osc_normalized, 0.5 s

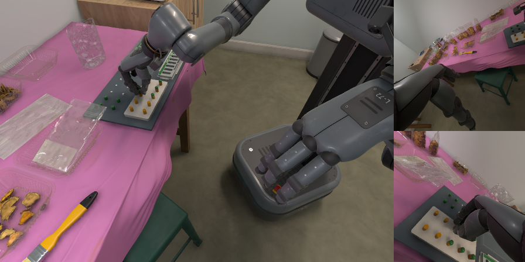R 622 -151 784, 0 -1 -100, 81 -59 1, 2, tips 17 37 123, 24 54 125, 6 56 125, -13 41 62. L 449 274 935, 0 0 -100, -100 0 0, 96, tips 17 13 122, 29 -106 123, 6 -107 125, -18 -107 121. Camera 652 367 1206, -24 -58 -78, -93 37 1

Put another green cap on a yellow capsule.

[0.002, 0.000, -0.014, 0.000, 0.000, 0.000, 0.84, -0.005, -0.041, 0.006, 0.004, 0.037, 0.004, 0.000, 0.031, 0.005, 0.000, 0.000, 0.000, 0.000, 0.000, 0.000, 0.000, 0.000, 0.000, -1.00, 0.000, 0.000, 0.000, 0.000, 0.000, 0.000, 0.000, 0.000, 0.000, 0.000, 0.000, 0.000]
